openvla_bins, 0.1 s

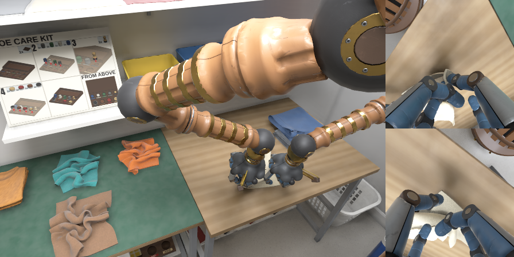R 372 228 1087, -4 60 80, -98 11 -13, 40, tips 0 -30 179, -21 0 142, 0 30 179, -72 0 179. L 193 212 1011, -9 61 79, -94 21 -27, 2, tips 0 7 176, -21 0 142, -1 -14 177, -72 0 179. Base. Camera 920, 1 -77 -64

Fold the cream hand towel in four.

126 131 132 128 128 128 53 128 128 128 128 128 128 128 128 128 128 128 128 128 128 128 128 128 128 0 128 128 128 128 128 128 128 128 128 128 128 128 128 128 128
